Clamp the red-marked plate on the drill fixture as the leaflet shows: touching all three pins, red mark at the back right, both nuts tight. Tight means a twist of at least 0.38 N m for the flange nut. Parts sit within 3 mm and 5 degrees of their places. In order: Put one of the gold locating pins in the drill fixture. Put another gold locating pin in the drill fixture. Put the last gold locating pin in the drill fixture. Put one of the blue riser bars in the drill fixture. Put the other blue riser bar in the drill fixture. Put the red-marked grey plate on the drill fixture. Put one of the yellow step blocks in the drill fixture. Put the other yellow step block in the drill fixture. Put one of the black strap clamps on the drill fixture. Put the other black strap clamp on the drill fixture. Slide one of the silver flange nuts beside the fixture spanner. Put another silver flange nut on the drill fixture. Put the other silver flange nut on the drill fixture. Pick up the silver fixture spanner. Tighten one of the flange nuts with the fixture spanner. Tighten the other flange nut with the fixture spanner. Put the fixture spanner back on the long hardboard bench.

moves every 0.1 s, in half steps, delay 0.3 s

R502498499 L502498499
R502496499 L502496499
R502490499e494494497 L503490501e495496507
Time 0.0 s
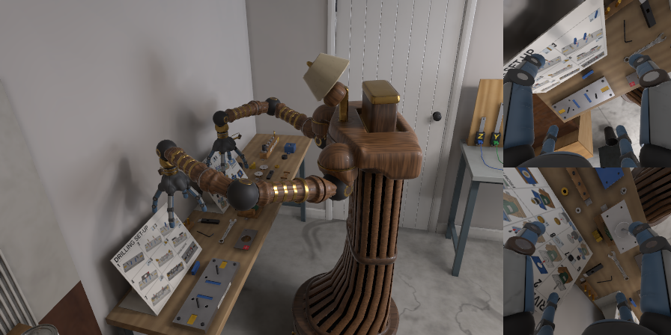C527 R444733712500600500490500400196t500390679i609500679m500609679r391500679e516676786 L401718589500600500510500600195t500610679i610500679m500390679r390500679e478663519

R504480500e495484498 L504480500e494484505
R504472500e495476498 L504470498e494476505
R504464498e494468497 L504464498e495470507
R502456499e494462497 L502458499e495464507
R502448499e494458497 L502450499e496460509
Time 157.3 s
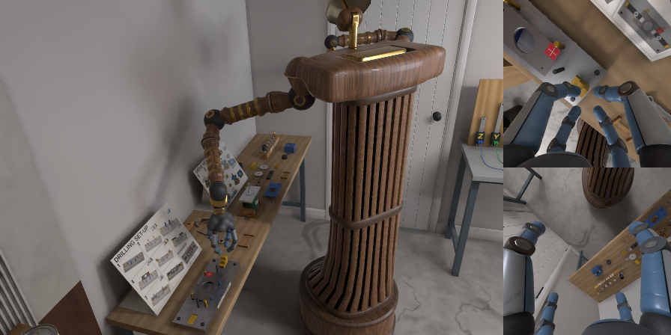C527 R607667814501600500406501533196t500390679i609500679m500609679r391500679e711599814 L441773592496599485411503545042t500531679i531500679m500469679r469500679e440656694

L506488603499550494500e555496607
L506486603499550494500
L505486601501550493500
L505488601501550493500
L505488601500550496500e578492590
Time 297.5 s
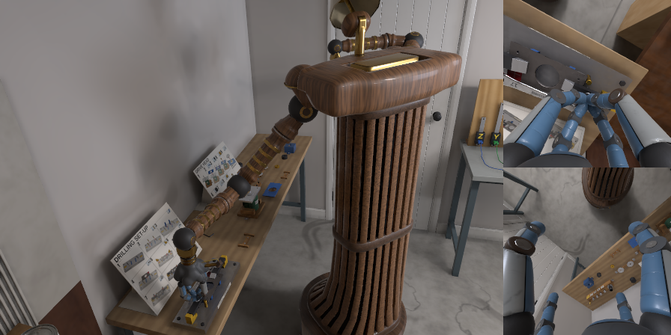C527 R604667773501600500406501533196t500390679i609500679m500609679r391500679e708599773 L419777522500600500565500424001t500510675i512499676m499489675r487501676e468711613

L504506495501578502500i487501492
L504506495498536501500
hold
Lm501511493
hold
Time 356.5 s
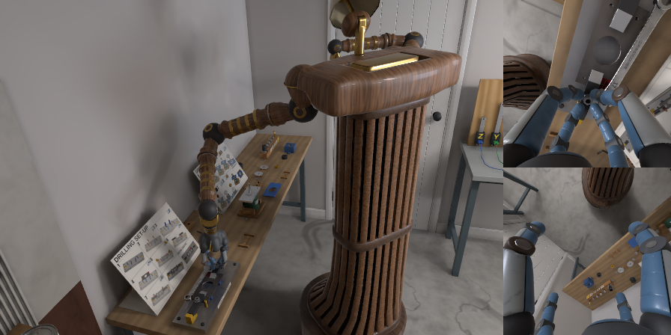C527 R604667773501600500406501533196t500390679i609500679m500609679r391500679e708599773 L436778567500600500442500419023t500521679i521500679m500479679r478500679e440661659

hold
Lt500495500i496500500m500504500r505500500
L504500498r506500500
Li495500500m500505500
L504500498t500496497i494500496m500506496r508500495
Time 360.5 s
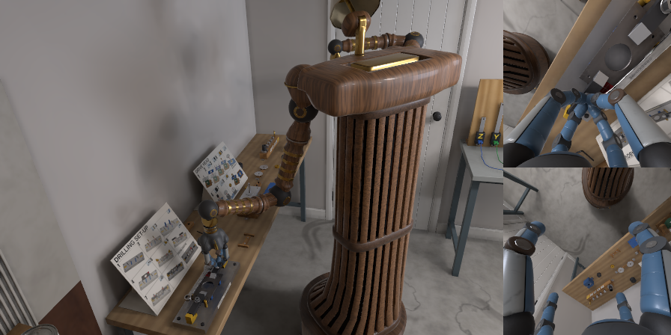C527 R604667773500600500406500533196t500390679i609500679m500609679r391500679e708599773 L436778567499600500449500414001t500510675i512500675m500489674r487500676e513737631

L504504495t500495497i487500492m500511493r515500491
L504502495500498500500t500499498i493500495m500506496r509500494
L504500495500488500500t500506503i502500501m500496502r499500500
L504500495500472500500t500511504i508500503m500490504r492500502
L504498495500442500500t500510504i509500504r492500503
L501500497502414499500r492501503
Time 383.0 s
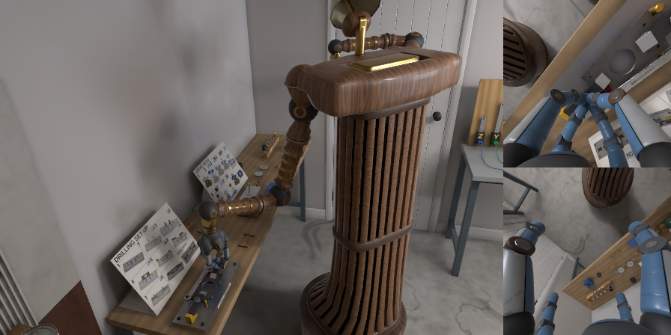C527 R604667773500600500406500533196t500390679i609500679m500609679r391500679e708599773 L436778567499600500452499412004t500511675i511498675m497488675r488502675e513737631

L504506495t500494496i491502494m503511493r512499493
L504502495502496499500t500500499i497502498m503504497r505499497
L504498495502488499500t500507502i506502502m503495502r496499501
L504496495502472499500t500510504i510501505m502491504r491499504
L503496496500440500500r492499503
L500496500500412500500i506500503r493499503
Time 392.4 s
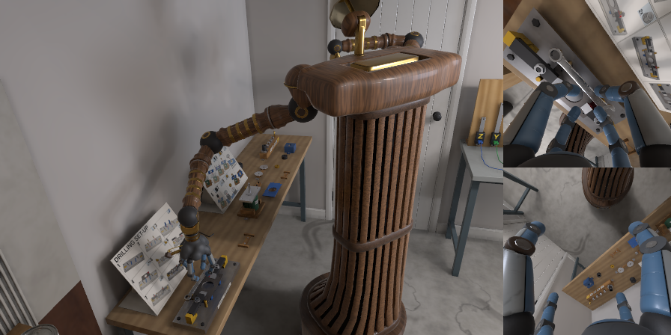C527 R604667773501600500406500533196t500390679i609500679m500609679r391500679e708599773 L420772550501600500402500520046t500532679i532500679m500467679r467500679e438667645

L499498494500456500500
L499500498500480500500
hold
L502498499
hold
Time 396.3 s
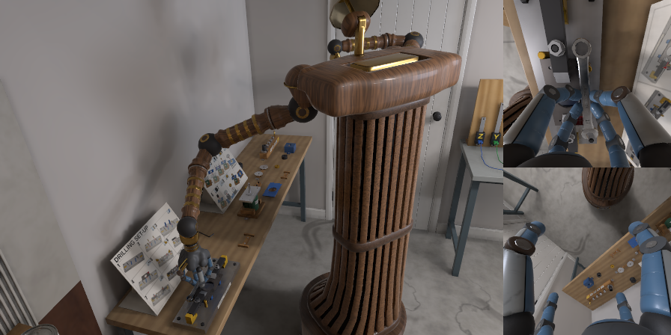C527 R604667773501600500406501533196t500390679i609500679m500609679r391500679e708599773 L418783548500600500409501458021t500519678i524497677m503478678r482503677e438667638

L504468500500504500500i488506494m495515492r511494494
L507440501500514500500
L514444502500538500500
L524464503500562500500t500490494i488506494r511493494e503498523
L530482505500570500500e507510521
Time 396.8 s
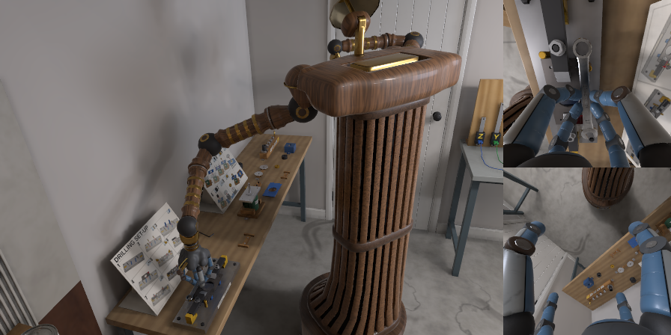C527 R604667773501600500406501533196t500390679i609500679m500609679r391500679e708599773 L418781548500600500409501459021t500519678i524498677m503478678r482503677e437666639

L528490501500572500500e510520520
L527492504500574500500i488507494m494515492r511492494e512524519
L527492504500572500500e512524519
L529492503502572499500e514528518
L529492503502572499500e515530517
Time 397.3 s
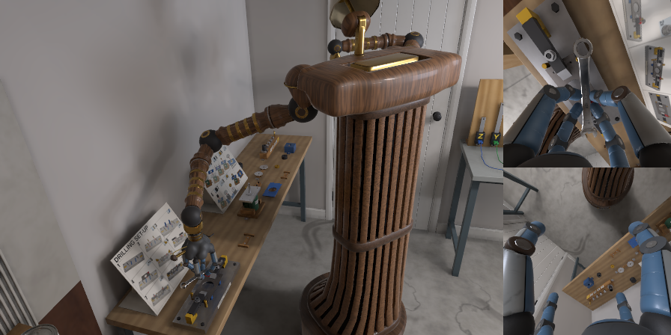C527 R604667773501600500406501533196t500390679i609500679m500609679r391500679e708599773 L423772549500600500401500513021t500519678i524498677m503478678r481502677e438666646

L529492503500572500500i489508494m493515492r511491494e518530518
L529492503500574500500e518530518
L528492506502574499500
L529494503502572499500
L527492504501572502500
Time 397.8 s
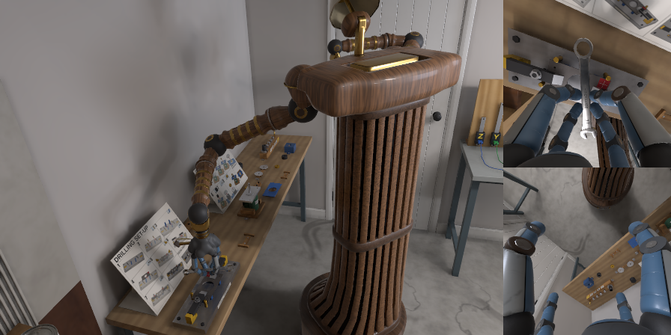C527 R604667773501600500406501533196t500390679i609500679m500609679r391500679e708599773 L431770550500600499433501575021t500519678i524498677m503478678r481502677e442674650

L529494503500572500500i489509494m492516492r511491494e525538514
L529494503500572500500
L529496503502572499500
L529502503502572499500
L527504504501572502500e538546508
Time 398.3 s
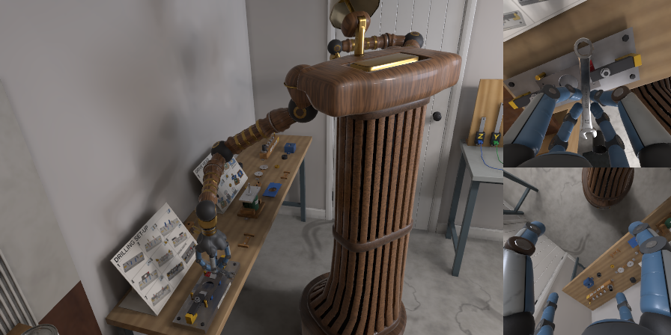C527 R604667773501600500406501533196t500390679i609500679m500609679r391500679e708599773 L438768552500600499506501600021t500519678i524499677m503478678r481502677e451687655

L527506504501572502500t500489494i489510495m491516491e539546507
L526508502500572500500e542550503
L526510502500572500500e547552500
L527508504502572499500e551552498
L527508504502572499500e555552497
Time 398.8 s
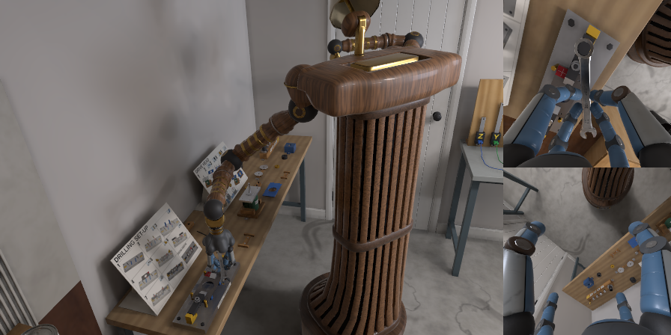C527 R604667773501600500406501533196t500390679i609500679m500609679r391500679e708599773 L445770554500600500569500572022t500519678i524499677m503478678r481502677e462702656

L526510502501572502500e558552495
L526510502501574502500m490516491e562550493
L529508503500572500500e563550492
L527508504500572500500e566548488
L526510502503572501500e570546484
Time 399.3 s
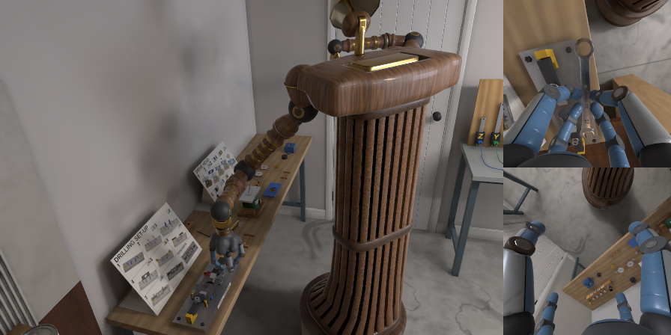C527 R604667773501600500406501533196t500390679i609500679m500609679r391500679e708599773 L452773555500600500600500509022t500519678i524499678m503478678r481502677e478716655

L526510502503572501500e573544480
L526510502501572502500e575542479
L526510502501572502500e576540477
L526512502500570500500e575534475
L522520502502558499500e564526480
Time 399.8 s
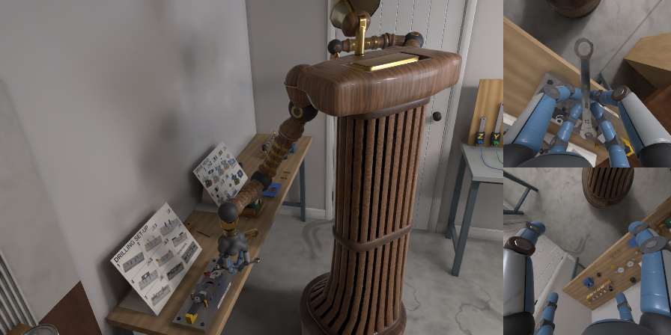C527 R604667773501600500406501533196t500390679i609500679m500609679r391500679e708599773 L458775556500600500585500448022t500519678i524499678m502478678r481502677e494727651

L514524502503542501500e545516488
L509516500503522501500
hold
hold
hold
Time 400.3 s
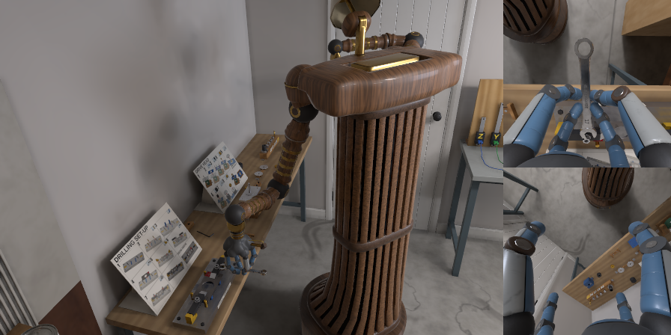C527 R604667773500600500406500533196t500390679i609500679m500609679r391500679e708599773 L464781557500600500540500408022t500519678i524499678m502478678r481502677e513736645

hold
hold
Lt501488493m489516491r510491495
hold
L499500498
hold
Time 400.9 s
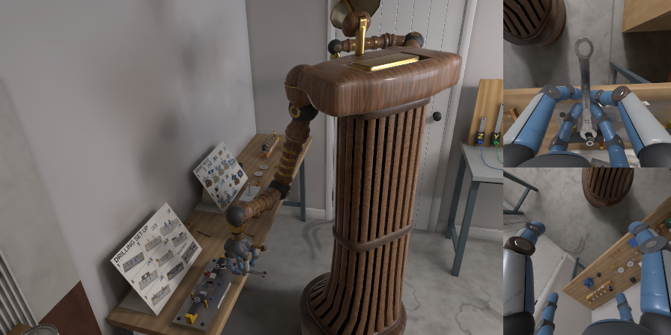C527 R604667773500600500406500533196t500390679i609500679m500609679r391500679e708599773 L464781557500600500539500408022t500519678i524499678m502478678r481502677e513736645

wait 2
L500498500
L496498502500504500500
L493500504
L491500505500504500500
L490498503500504500500
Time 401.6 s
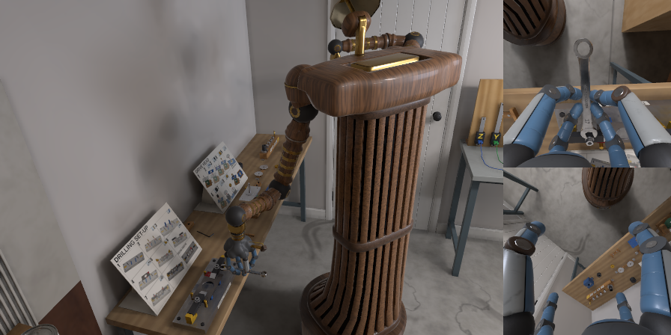C527 R604667773500600500406500533196t500390679i609500679m500609679r391500679e708599773 L464781558500600500539500408021t500519678i524499677m502478678r481502678e513736645

L489498501
L488498499
L490498498
L490498498
L489498501m490516491r512491493
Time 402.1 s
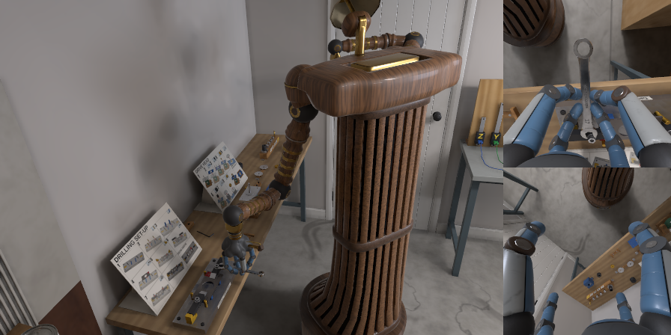C527 R604667773500600500406500533196t500390679i609500679m500609679r391500679e708599773 L461781559500600500536500407021t500519678i524499677m502478678r481502678e513736644

L489500501
L487500500
L487498497499504503500r510491494
L490498494499508503500
L493498490500512500500
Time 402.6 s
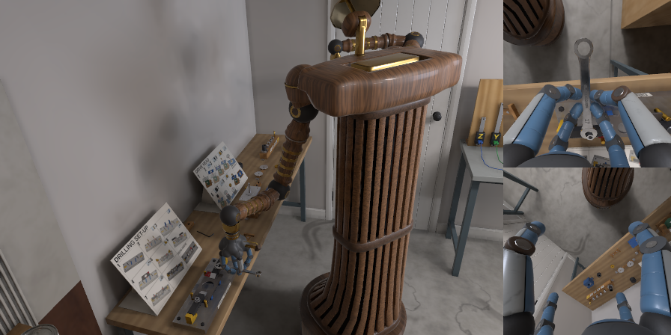C527 R604667773500600500406500533196t500390679i609500679m500609679r391500679e708599773 L459781559501600500536500407021t500519678i524499677m502478678r481502677e512736644

L502500499500500500500
L502500504
L500498500
hold
hold
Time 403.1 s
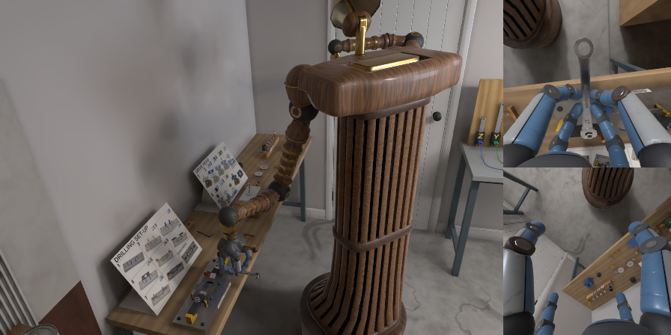C527 R604667773500600500406500533196t500390679i609500679m500609679r391500679e708599773 L457781559500600500533500406021t500519678i524499678m502478678r481502677e512736642

hold
L498498492500508500500
L496498488500514500500
L499500489501510502500
hold
L501498497
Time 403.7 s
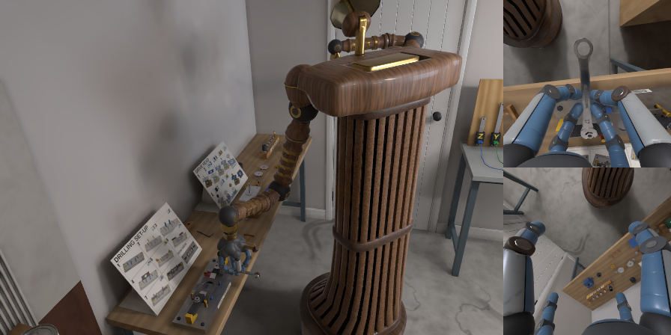C527 R604667773500600500406500533196t500390679i609500679m500609679r391500679e708599773 L457781558501600500530500404021t500519678i524499677m502478678r481502677e513736640

hold
L501498497
L497498495500504500500
L494498489500510500500r512491494
L494498488498512501500
L492498488499514503500e495500496
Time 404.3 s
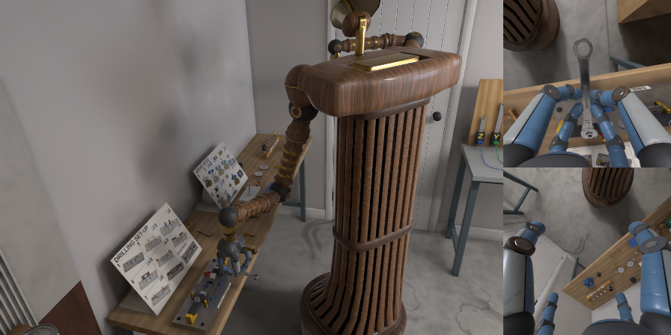C527 R604667773500600500406500533196t500390679i609500679m500609679r391500679e708599773 L457781557500600500527500404021t500519678i524499677m502478678r481502677e513736640

L493498490501514502500
L493498490500514500500
L492498488498514501500
L492498488499514503500
L492498488501514502500
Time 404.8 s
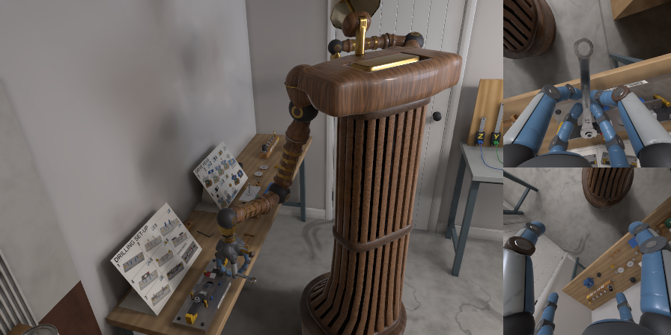C527 R604667773500600500406500533196t500390679i609500679m500609679r391500679e708599773 L455781555500600501516501401021t500519678i524499677m502478678r481502678e512736637

L490498489500514500500
L491498491498514501500
L491498491499514503500
L491498491501512502500
hold
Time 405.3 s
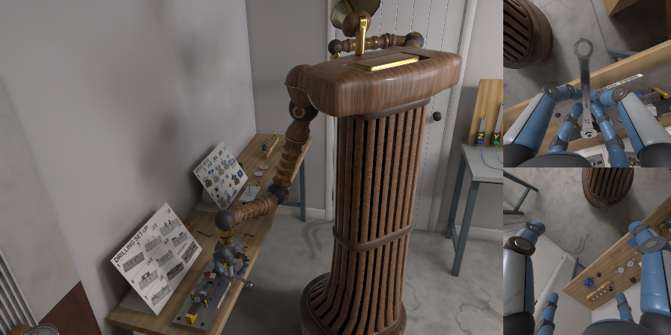C527 R604667773500600500406500533196t500390679i609500679m500609679r391500679e708599773 L453781552500600501502501400021t500519678i524499677m502478678r481502678e510736634

L496498497498502501500
hold
hold
L504498503501492502500
L506498508501486502500
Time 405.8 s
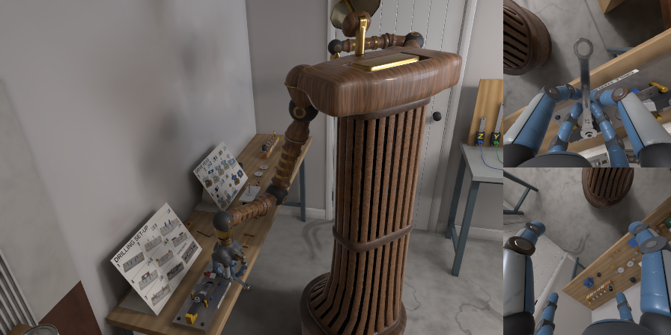C527 R604667773500600500406500533196t500390679i609500679m500609679r391500679e708599773 L452781551500600500494500400021t500519678i524499678m502478678r481502678e509736633

L505498504500490500500
L503498501
hold
hold
Lr510491494e494496505
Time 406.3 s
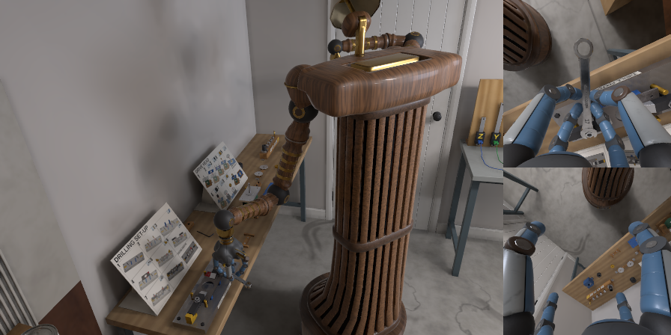C527 R604667773501600500406500533196t500390679i609500679m500609679r391500679e708599773 L453781552500600500500500400022t500519678i524499677m502478678r481502678e510736634

Le480492517
Le467488528
Li490509495r512491494e460484532
Le456480532
Le454478533
